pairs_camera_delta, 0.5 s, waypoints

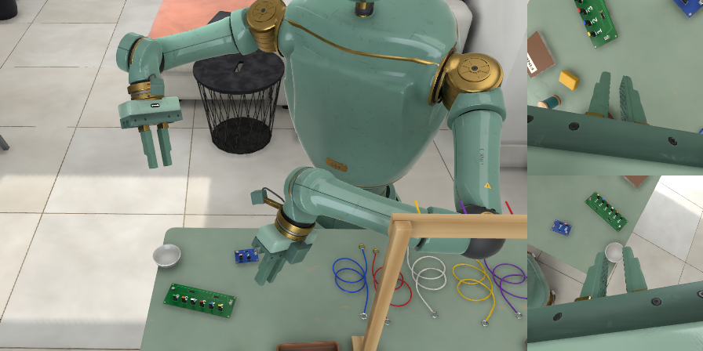R -204 -28 963, 17 98 6, -76 17 -62, 20. L 4 192 929, -37 80 47, 73 -7 68, 14. Camera 851, 0 -74 -67

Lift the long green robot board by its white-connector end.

R: position x=+19 y=+40 z=-38 rotation rx=+4.2 ry=-10.9 rz=+8.1 | L: position x=-51 y=+16 z=+4 rotation rx=+14.4 ry=-12.4 rz=-27.4
